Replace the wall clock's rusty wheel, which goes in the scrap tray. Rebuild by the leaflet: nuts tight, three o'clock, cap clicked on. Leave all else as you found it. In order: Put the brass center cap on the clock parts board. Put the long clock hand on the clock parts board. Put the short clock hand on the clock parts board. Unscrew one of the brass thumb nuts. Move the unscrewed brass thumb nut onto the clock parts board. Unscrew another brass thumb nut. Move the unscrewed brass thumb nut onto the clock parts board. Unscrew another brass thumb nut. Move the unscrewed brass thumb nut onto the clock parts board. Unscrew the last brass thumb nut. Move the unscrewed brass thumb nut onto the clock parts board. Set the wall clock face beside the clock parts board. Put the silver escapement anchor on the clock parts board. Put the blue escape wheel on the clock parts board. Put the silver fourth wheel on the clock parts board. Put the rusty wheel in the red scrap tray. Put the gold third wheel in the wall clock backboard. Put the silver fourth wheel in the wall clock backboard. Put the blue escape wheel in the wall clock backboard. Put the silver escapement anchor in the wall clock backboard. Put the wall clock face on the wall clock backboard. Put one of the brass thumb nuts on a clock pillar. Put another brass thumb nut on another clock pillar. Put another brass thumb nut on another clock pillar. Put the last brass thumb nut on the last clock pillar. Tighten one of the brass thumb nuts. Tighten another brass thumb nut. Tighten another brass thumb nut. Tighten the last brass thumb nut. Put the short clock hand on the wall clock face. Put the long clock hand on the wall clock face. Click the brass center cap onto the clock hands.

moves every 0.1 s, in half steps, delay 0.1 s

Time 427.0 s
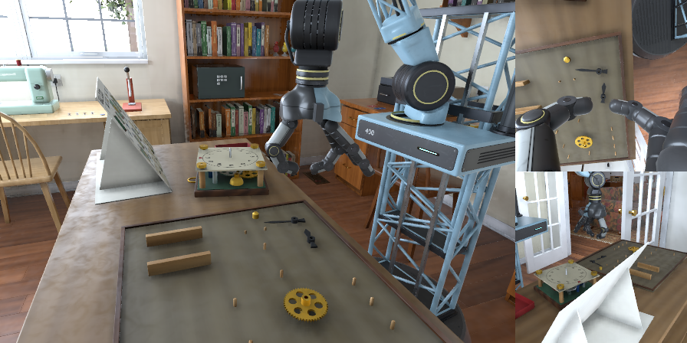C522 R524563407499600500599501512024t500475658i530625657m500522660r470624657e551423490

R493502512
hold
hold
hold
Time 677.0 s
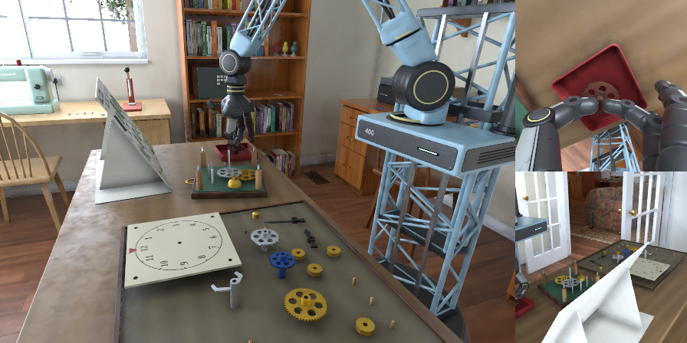C522 R482589529500600498527502596005t500483659i530595676m500512660r470595676e543429500

Rt500499500m500501500
hold
Rt500498500m500502500
Rt500498500m500502500
Rt500494500i500502499m500506500r500502499
Rt500492500i500515492m500509500r500515492
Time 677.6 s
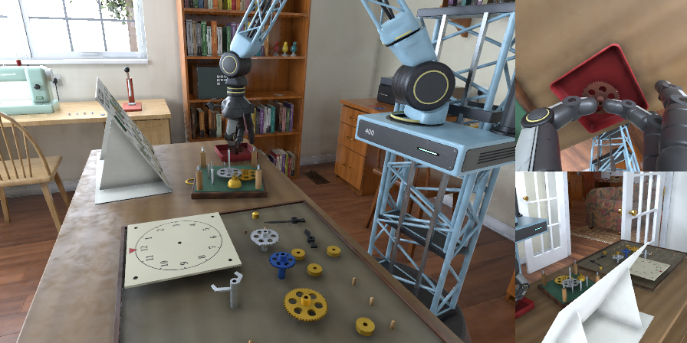C522 R482589529500600498527502596010t500481659i530595676m500515660r470595676e542430501

Rt500492500i500517491m500509500r500517491
Ri500516490r500516490
Rt500498499i500515489r500515489
Ri500513490r500513490
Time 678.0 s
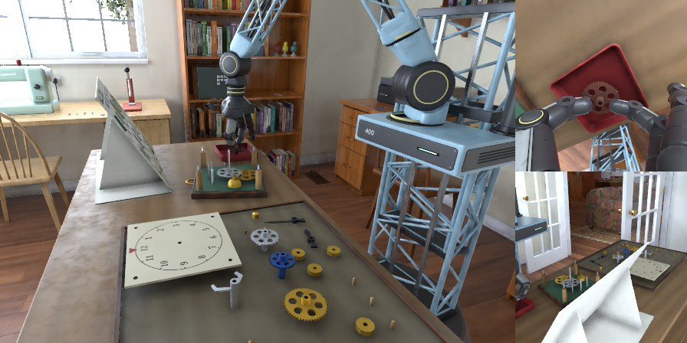C522 R483589529500600498527502596025t500474658i530612667m500523660r470612667e542430501

Ri500509493r500509493
Ri500506496r500506496
hold
hold
R498484500
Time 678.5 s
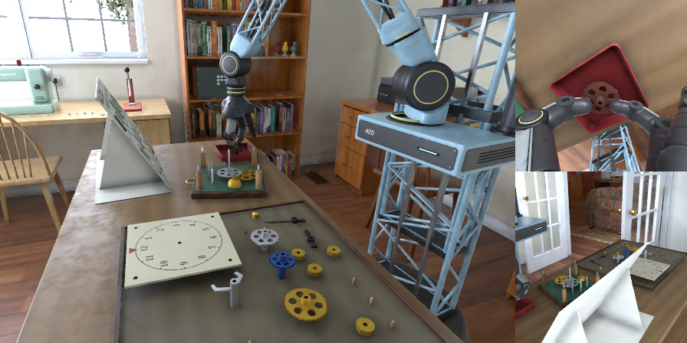C522 R482589529500600498527502596026t500474657i530624657m500524660r470625657e542430501

R498462498t500502501m500498500
R501432488t500502500i500499501m500497499r500499501
R504418472t500503499i500496504m500494498r500495504
R507430440t500500499i500500499m500499500r500500499
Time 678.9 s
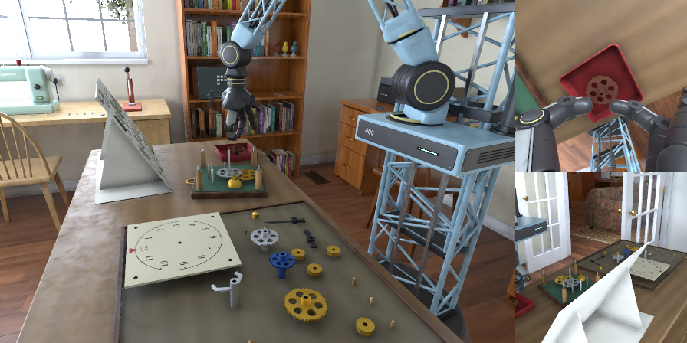C522 R483579527499600498527502596023t500475658i530624657m500522660r470624657e547426499

R513458411500502498500t500501500i500501499m500501500r500501499
R518484391500504498500t500500501i500503497
R518498385i500503497
R519502385500502500500i500504496
